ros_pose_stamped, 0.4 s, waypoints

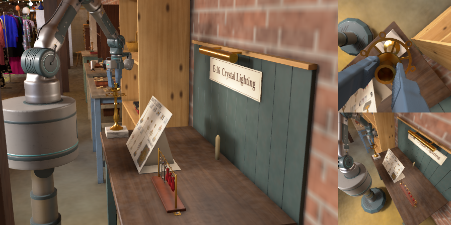R 496 309 292, -1 1 -100, 95 31 0, 29. Base. Camera -264 -1781 681, 45 86 -24, 89 -46 0
pose: {position: {x: 0.4964, y: 0.3092, z: 0.2925}, orientation: {x: -0.589, y: -0.808, z: -0.001, w: 0.005}}
gripper: {position: 0.0285}
base: {forward: 0.0000, left: 0.0000, turn_left: 0.000}

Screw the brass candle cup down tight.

pose: {position: {x: 0.4950, y: 0.2972, z: 0.2925}, orientation: {x: -0.872, y: -0.490, z: 0.002, w: 0.001}}
gripper: {position: 0.0256}
base: {forward: 0.0001, left: 0.0004, turn_left: 0.000}
